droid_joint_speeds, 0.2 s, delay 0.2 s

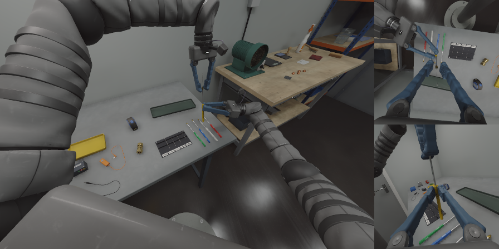R joints 52 12 -43 54 -74 97 -111, 583 64 177, -28 95 11, 95 29 -13, 7. L joints 121 18 -117 71 -82 102 -126, 587 87 279, -8 -10 -99, -67 74 -2, 19. Camera 96 21 575, 65 18 -74, 27 -96 0

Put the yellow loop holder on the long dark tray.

[0.00, 0.00, 0.00, -0.01, 0.00, 0.00, 0.00, 0.96, 0.12, -0.24, -0.17, 0.28, -0.33, -0.14, 0.51, 0.85]
